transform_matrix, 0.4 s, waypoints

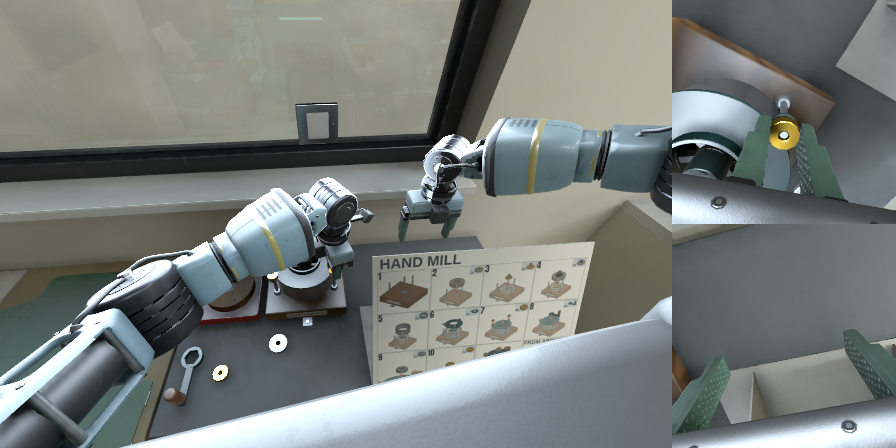R 490 -319 963, -1 -1 -100, -11 -99 1, 98. L 465 -89 917, 0 0 -100, -99 -14 0, 23. Base. Head -12 45. Camera 105 -17 1436, 69 -15 -71, -21 -98 0
right matrix: 0.993 -0.114 -0.011 0.490 -0.114 -0.993 -0.012 -0.319 -0.009 0.013 -1.000 0.963; gripper: 0.098
left matrix: 0.136 -0.991 -0.002 0.465 -0.991 -0.136 -0.005 -0.089 0.004 0.003 -1.000 0.917; gripper: 0.023
base: 0.000 0.000 0.000
head: -0.210 0.785

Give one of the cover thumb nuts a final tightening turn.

right matrix: 0.994 -0.113 -0.009 0.490 -0.114 -0.993 -0.014 -0.319 -0.007 0.014 -1.000 0.963
left matrix: 0.120 -0.993 -0.002 0.465 -0.993 -0.120 -0.004 -0.089 0.004 0.003 -1.000 0.917; gripper: 0.038
head: -0.208 0.785
